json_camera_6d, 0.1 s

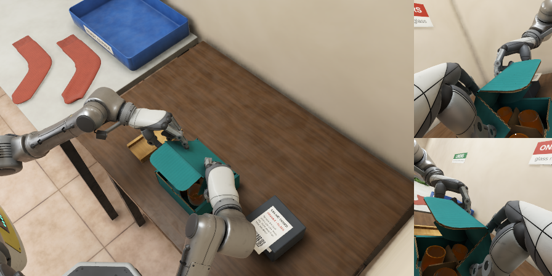R 0 103 997, -20 2 98, 1 -100 3, 33, tips 13 17 134, 16 85 136, 6 47 80, -11 43 71. L -86 29 1056, 56 70 44, -80 31 52, 31, tips 13 -18 134, 16 -82 136, 7 -47 76, -11 -44 67. Base. Camera 1022, -7 -57 -82
{"right": {"position": [0.000, 0.103, 0.997], "rotation": [-0.979, -0.014, -0.203, 0.008, -1.000, 0.027], "gripper": 0.033, "thumb": [0.013, 0.017, 0.134], "index": [0.016, 0.085, 0.136], "middle": [0.006, 0.047, 0.080], "ring": [-0.011, 0.043, 0.071]}, "left": {"position": [-0.086, 0.029, 1.056], "rotation": [-0.230, 0.647, -0.727, -0.796, 0.305, 0.523], "gripper": 0.031, "thumb": [0.013, -0.018, 0.134], "index": [0.016, -0.082, 0.136], "middle": [0.007, -0.047, 0.076], "ring": [-0.011, -0.044, 0.067]}, "base": [0.000, 0.000, 0.000]}

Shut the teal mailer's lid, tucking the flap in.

{"right": {"position": [0.003, 0.104, 0.990], "rotation": [-0.979, -0.015, -0.205, 0.009, -1.000, 0.027], "gripper": 0.036, "thumb": [0.012, 0.014, 0.134], "index": [0.016, 0.089, 0.136], "middle": [0.006, 0.047, 0.080], "ring": [-0.011, 0.043, 0.070]}, "left": {"position": [-0.086, 0.028, 1.057], "rotation": [-0.251, 0.654, -0.713, -0.802, 0.272, 0.532], "gripper": 0.030, "thumb": [0.013, -0.018, 0.133], "index": [0.016, -0.081, 0.136], "middle": [0.007, -0.047, 0.077], "ring": [-0.011, -0.044, 0.068]}, "base": [0.000, 0.000, 0.000]}
